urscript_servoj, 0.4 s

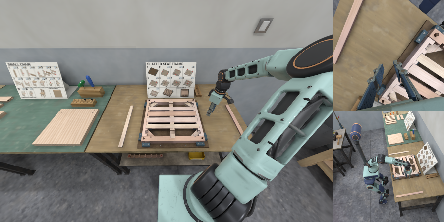R joints 51 42 43 101 -36 51 -41, 505 -172 101, 1 0 -100, -75 66 -1, 35. Torso joints 354. Base. Head 0 49. Camera -2 135 688, 66 0 -75, 0 -100 0
servoj([0.8979, 0.7399, 0.7508, 1.7616, -0.6323, 0.8852, -0.7166])
rq_move(190)
set_torso([0.354])
set_base([0.000, 0.000, 0.0000])
set_head([-0.0005, 0.8513])

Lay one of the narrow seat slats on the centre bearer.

servoj([1.0170, 0.7182, 0.6714, 1.7452, -0.5621, 0.8739, -0.6340])
set_torso([0.353])
set_head([-0.0014, 0.8490])
